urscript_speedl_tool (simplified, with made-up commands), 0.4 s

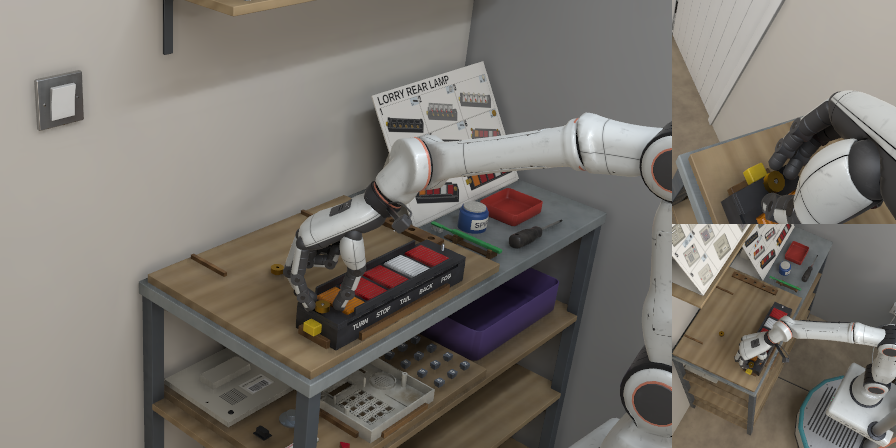R 46 874 1471, 1 100 1, -99 1 12, 28, tips 21 42 177, 34 91 178, 9 91 178, -14 57 94, -31 55 85. Camera 969, 3 45 89, 100 -7 0

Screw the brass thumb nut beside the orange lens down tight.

speedl(in_tool([0.001, 0.001, 0.003, -0.02, 0.00, -0.18]), a=5)
rq_move(203)
set_thumb([0.000, 0.000, 0.000])
set_index([0.000, 0.000, 0.000])
set_middle([0.000, 0.000, 0.000])
set_ring([0.000, 0.000, 0.000])
set_little([0.000, 0.000, 0.000])
